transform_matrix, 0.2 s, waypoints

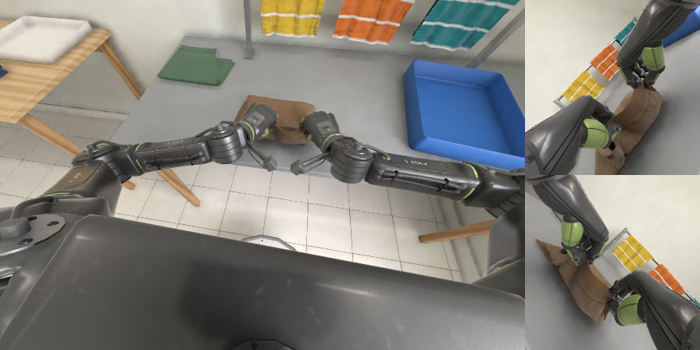R 476 -60 78, 50 8 -86, 77 40 49, 0, tips 17 50 120, 26 58 126, 4 58 126, -12 51 121, -27 53 110. L 477 60 80, 51 -7 -86, -77 41 -49, 0, tips 23 -49 121, 21 -64 128, 5 -49 123, -13 -49 122, -28 -51 109. Base. Head 10 62. Camera 85 11 505, 46 8 -88, 17 -98 0
right matrix: -0.386 0.774 0.502 0.476 0.911 0.404 0.078 -0.060 -0.143 0.488 -0.861 0.078; gripper: 0.000; thumb: 0.017 0.050 0.120; index: 0.026 0.058 0.126; middle: 0.004 0.058 0.126; ring: -0.012 0.051 0.121; little: -0.027 0.053 0.110
left matrix: -0.386 -0.766 0.514 0.477 -0.909 0.412 -0.068 0.060 -0.160 -0.493 -0.855 0.080; gripper: 0.000; thumb: 0.023 -0.049 0.121; index: 0.021 -0.064 0.128; middle: 0.005 -0.049 0.123; ring: -0.013 -0.049 0.122; little: -0.028 -0.051 0.109
base: 0.000 0.000 0.000
head: 0.175 1.081

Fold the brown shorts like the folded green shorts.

right matrix: -0.375 0.735 0.565 0.466 0.911 0.404 0.079 -0.060 -0.170 0.544 -0.822 0.047; thumb: 0.020 0.072 0.106; index: 0.020 0.038 0.117; middle: 0.004 0.048 0.121
left matrix: -0.374 -0.728 0.575 0.467 -0.908 0.413 -0.069 0.060 -0.187 -0.548 -0.816 0.048; thumb: 0.020 -0.075 0.105; index: 0.020 -0.036 0.116; middle: 0.005 -0.045 0.120
base: -0.001 0.000 0.000
head: 0.170 1.079
